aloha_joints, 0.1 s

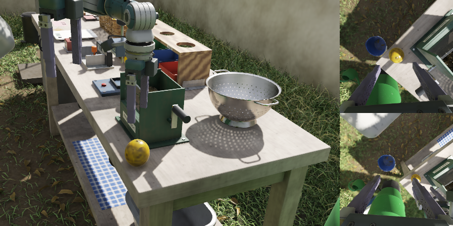R joints 94 -4 -78 84 93 -102 88, 290 56 304, 0 0 -100, 0 100 0, 80. L joints 67 38 -71 83 72 -92 47, 392 198 160, 0 0 -100, -9 100 0, 80. Torso joints 723. Camera 733 -570 568, -29 85 -44, 94 34 6
[1.167, 0.659, -1.241, 1.441, 1.251, -1.602, 0.812, 1.00, 1.645, -0.063, -1.368, 1.459, 1.623, -1.776, 1.535, 1.00, 0.723]

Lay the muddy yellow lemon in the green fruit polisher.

[1.171, 0.661, -1.239, 1.445, 1.254, -1.608, 0.814, 1.00, 1.649, -0.064, -1.363, 1.457, 1.626, -1.781, 1.534, 1.00, 0.696]
